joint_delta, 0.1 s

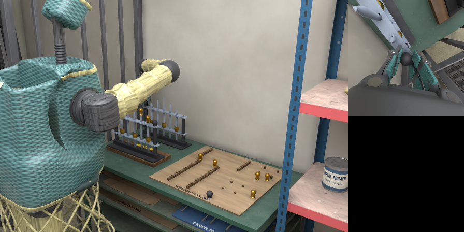R joints 97 -11 76 57 -75 -81 -158, 800 333 221, 0 1 -100, -69 72 0, 27. Torso joints 775. Base. Camera -709 -1331 915, 69 65 -33, 69 -73 0

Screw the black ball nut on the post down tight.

R513497477503525515708490 B500500500
